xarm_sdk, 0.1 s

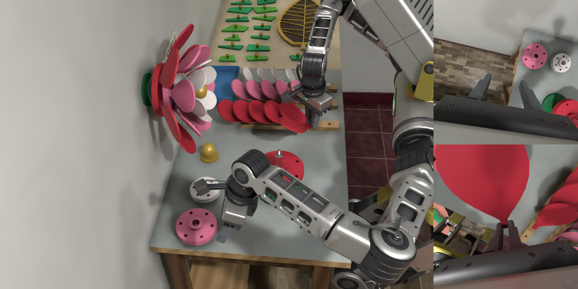R 324 -58 138, -2 -2 -100, 77 -64 0, 12. L 459 412 213, 34 5 -94, 13 -99 0, 60. Base. Camera 209 1012 1086, 27 -67 -69, -95 -28 -10
right.set_servo_cartesian([324.0, -58.0, 138.3, -179.9, 2.0, 50.3])
right.set_gripper_position(97)
left.set_servo_cartesian([459.3, 412.3, 212.5, -179.9, -19.9, 7.3])
left.set_gripper_position(463)
base.move(0.0, 0.0, 0.0)

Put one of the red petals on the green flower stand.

right.set_servo_cartesian([342.9, -0.2, 163.1, -179.8, 1.5, 63.2])
right.set_gripper_position(70)
left.set_servo_cartesian([459.2, 412.5, 212.4, -179.9, -19.9, 7.3])
